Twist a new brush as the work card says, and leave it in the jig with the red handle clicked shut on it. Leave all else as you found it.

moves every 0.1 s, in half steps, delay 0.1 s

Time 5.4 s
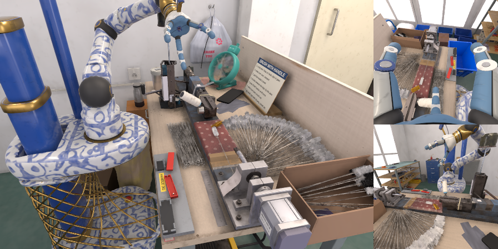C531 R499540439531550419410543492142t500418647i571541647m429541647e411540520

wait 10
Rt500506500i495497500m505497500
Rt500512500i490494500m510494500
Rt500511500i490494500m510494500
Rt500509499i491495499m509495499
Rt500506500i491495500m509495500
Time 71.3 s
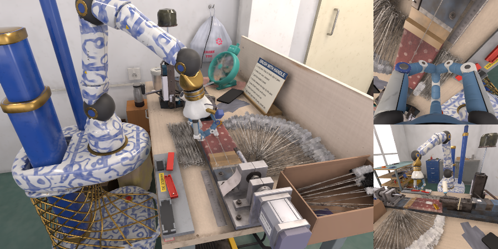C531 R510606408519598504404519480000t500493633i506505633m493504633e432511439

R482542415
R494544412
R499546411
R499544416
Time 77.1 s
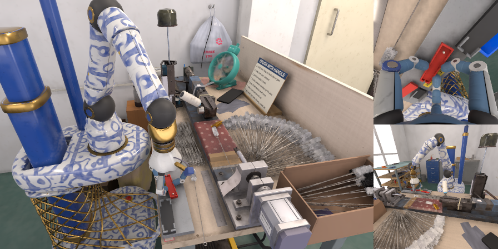C531 R483629378499600500405499470025t500477632i515511630m484511630e444516429

hold
R499490498
R499474498
R500468481500504500500
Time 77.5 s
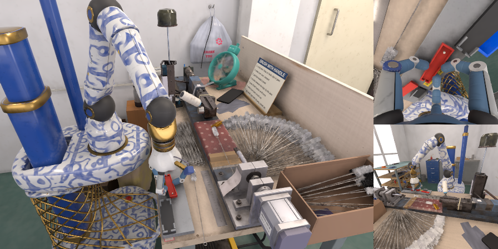C531 R483627378499600500405499470025t500477633i515511630m484511631e443515429

R500478455500508500500
R501488431502510499500
R501492415500514500500
R499496416500512500500
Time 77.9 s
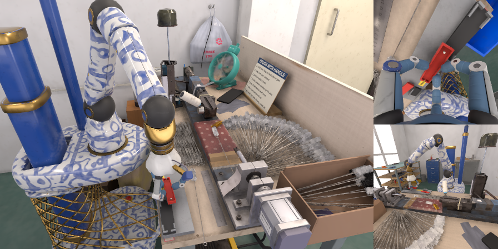C531 R483623367500600500403500476025t500477633i515511630m484511631e445517426

R497502436499506498500
R496504460
hold
hold
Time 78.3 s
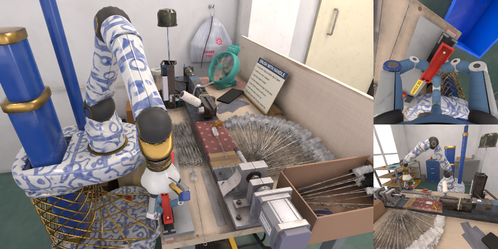C531 R483623354500600500402500481025t500477633i515511630m484511631e450521419

Rt500506497i498495499m502495498
R500500500
hold
hold
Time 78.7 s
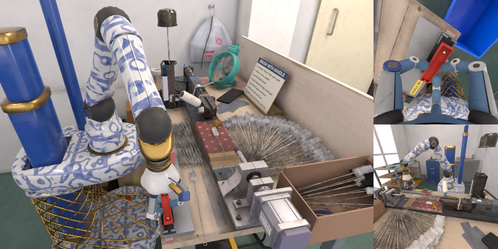C531 R483623354500600500402500480024t500477632i515511631m484511631e450521419

R501508494t500505497i497496497m503496498
R503518489
R504518491
R502512496
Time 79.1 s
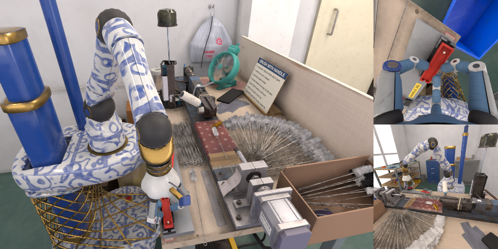C531 R483625353500600500402500480024t500477632i515511631m485511631e452522417

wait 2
R500500500
hold
Rt500504498i499497499m502497498
Rt500501500i500499500m501499500
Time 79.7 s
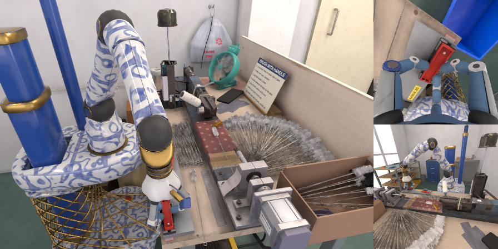C531 R483627353500600500402500480024t500477632i514511630m485511631e452523416

Rt500499500i501500500m499500500
Rt500499500i501501500m499501500
Rt500498500i502501500m498501500
Ri502501500m498501500
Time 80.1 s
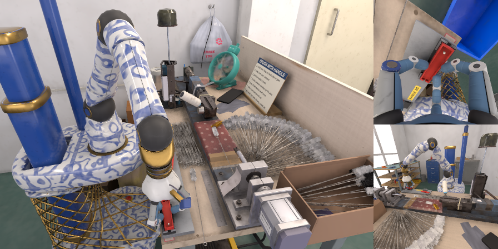C531 R483626353500600500402500480026t500475632i515512630m484512631e452523416

Rt500499499
Ri502501500m498501500
Rt500501500i503500501m497500501
Ri504500501m497500501
R500498500i504500502
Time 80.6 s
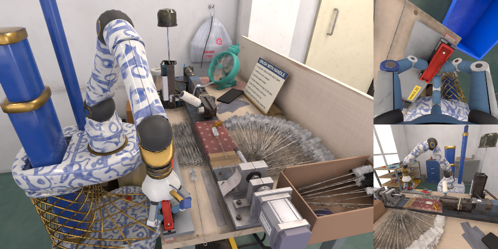C531 R483627353500600500402500480030t500474632i518513631m482513631e452523416

R502482499m498500501
R508466497501502497500
R530472488503506489500
R554486478503510482500
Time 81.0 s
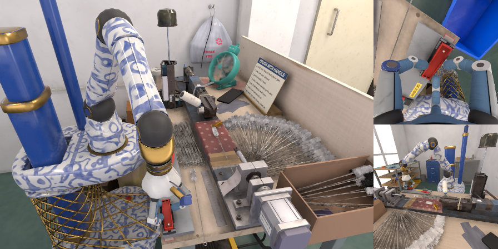C531 R484623352501600500402501481033t500475632i521513632m479513632e451522417

R572502479504510476500
R577512487505508473500
R568518495502504477500
R552518503501502483500
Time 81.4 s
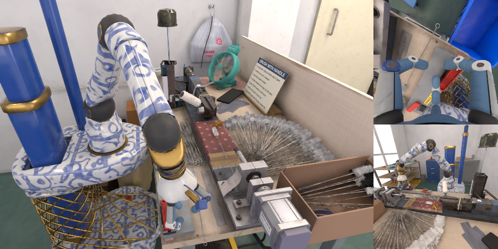C531 R499622349517598503402517488033t500475632i521513633m479513632e454526412

R527510505500500488500
R508504502
hold
hold
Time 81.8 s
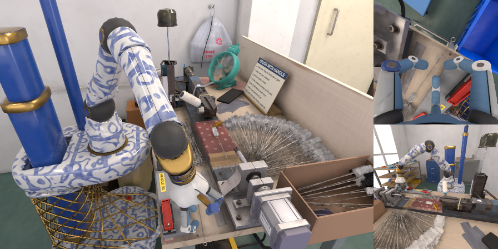C531 R506625349525597503404525489033t500475632i521513633m479513632e455527411

hold
R499504513500502507500t500503500i498498500m502499500
R500508526500502514500t500505500i496497500m504497500
R501510539498500520500
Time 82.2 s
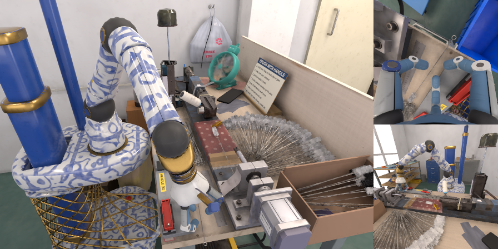C531 R506626351522598503403522489031t500477632i521512633m479512632e456527412

R500512545498500523500t500502499i497498498m503498498
R500514538498500520500t500509495i488493492m512493492
R498514527500502514500t500499500i498499499m502499499
R498516520t500505497i491495495m509495495
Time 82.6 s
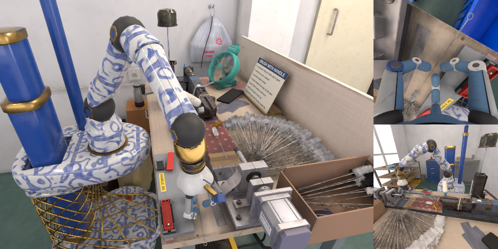C531 R506628359509600501401509489019t500482631i515509630m485509630e460527418

R498516515499500503500t500496503i505503504m495503504
R501510509m495503504
Rt500497503i506504505
R500504500i506504504
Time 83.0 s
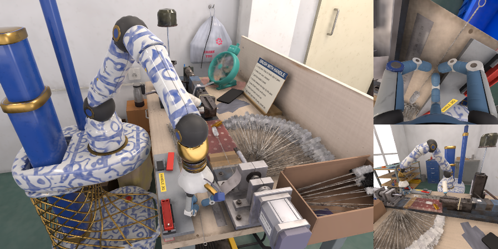C531 R505631362505600500401505490017t500482632i513506630m485509632e462527420

Rt500498501i506505504
Rt500503500i502502503m502499500
Rt500505500i499500503m504498500
Rt500505500i498500502
Rt500505500i497499501m504498500
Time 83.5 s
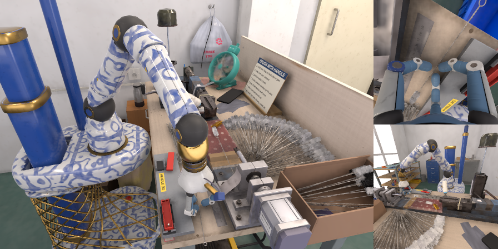C531 R505631362505600500401505490016t500484632i513507631m485509633e462527420

Rt500504500i496499501m504497500
Rt500504500i496499501m504497500
Rt500504500i496499501m504497500
Rt500504500i495498500m505498500
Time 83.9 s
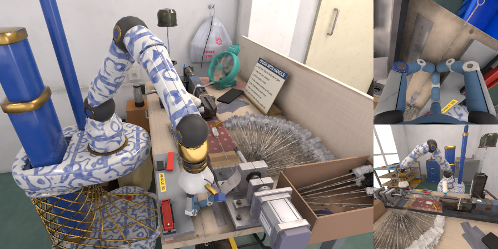C531 R505631362505600500401505490006t500490632i510504633m489506633e462527419

Rt500505500i495498500m505498500
Rt500502500m505498500
Rt500501498i497499497m502499497
Rt500503497i495497495m504497495
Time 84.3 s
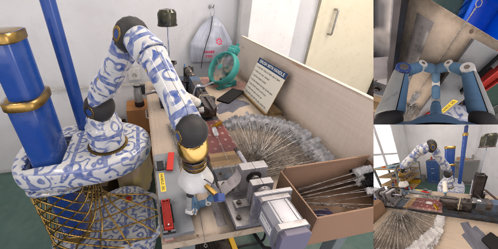C531 R505631362505600501401505490000t500493634i507504634m493504634e462527419

hold
Rt500505497i494496495m506496496
Rt500504498i495497496m505497497
hold
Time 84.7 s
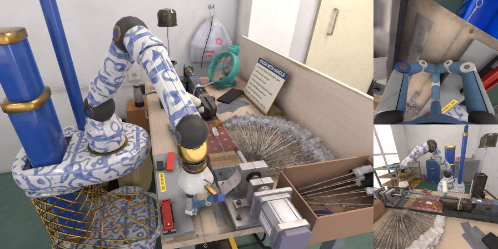C531 R505631362505600501401505490000t500492633i506504633m493504633e462527419

hold
R500480500
R497460502e480484506
R486458511500498500500
R471466525500494500500
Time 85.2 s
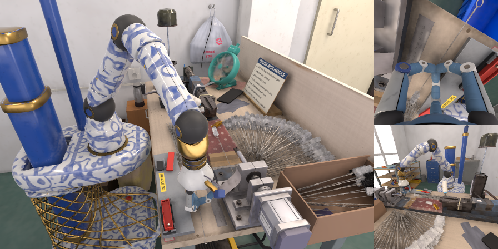C531 R505627362505600501401505490000t500493633i506504633m493504633e460526420

R454470543500492500500
R436476552500490500500
R426490539501492502500
R425504516501494502500
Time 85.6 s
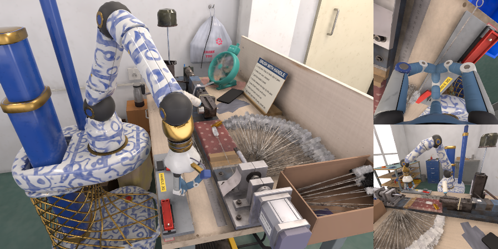C531 R495620371506600500401506484000t500493633i506504633m493504633e448518427

R438514499
R454516491
R474510493
hold
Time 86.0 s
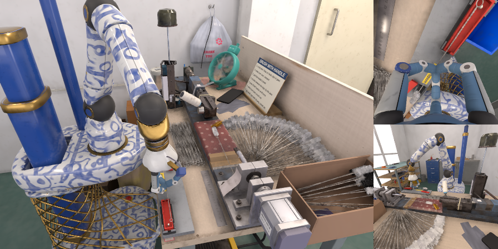C531 R481623372506600501402506481000t500493633i506504633m493504633e441515428

hold
hold
hold
R502506499
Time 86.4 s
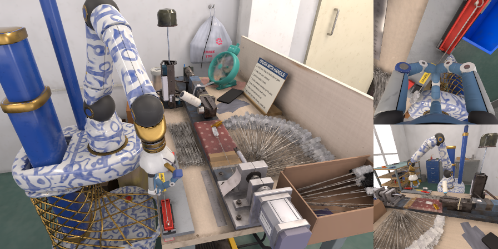C531 R480623372505600501402506481000t500493633i506504633m493504633e441515428

R501514497500502500500
R499516498
R500512500
R500506500
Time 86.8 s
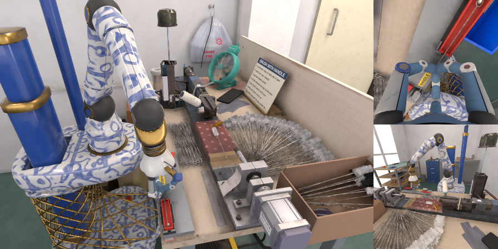C531 R480626371505600501402505482000t500493633i506504633m493504633e442515427

hold
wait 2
Rt500503498m504497497
Rt500499499i500500498m500500498
Rt500494499i505503499m496502499
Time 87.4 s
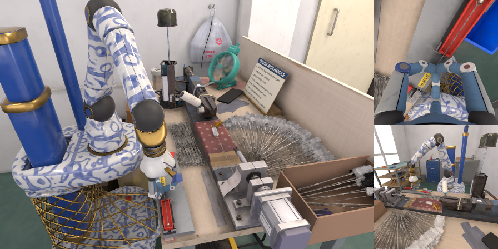C531 R480626371505600501402506482000t500493633i506504633m493504633e443516427

Rt500492500i507504500m494503500
hold
hold
hold
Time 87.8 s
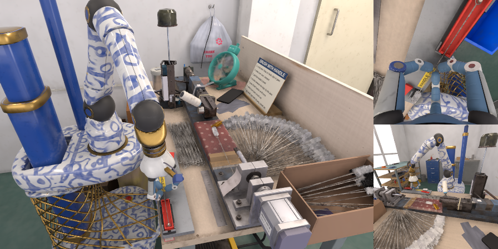C531 R480626371505600501402506482013t500485632i512507633m488507632e443516427

hold
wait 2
R499480503t500495500i505503500m495503500
R500462507500502500500t500489501i510505500m490506500
R501468513500510500500t500485500i513507500m487508500
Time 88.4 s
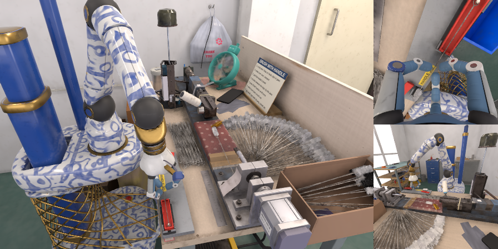C531 R480623372506600501402506483019t500482632i515509633m485509632e442515428

R504484518501520502500t500489500
R505494523501528502500
R505498527501532502500
R506498529501534502500
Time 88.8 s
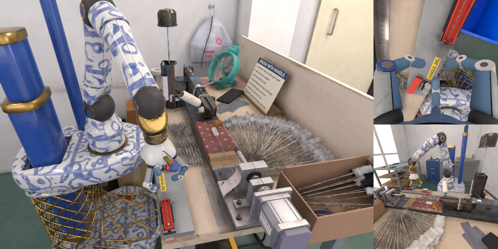C531 R481620376505600500400505500045t500469633i526515633m474515633e438513432

R507500526501534502500
R505500527503534501500
R505500527503534501500
R506500529501534502500
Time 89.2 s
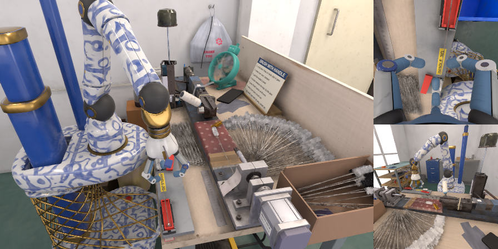C531 R482620382504600500404504526046t500469633i527515633m473516633e436512434

R506500529502534503500
R505500527502534503500
R506500525501532502500
R506500520502524499500
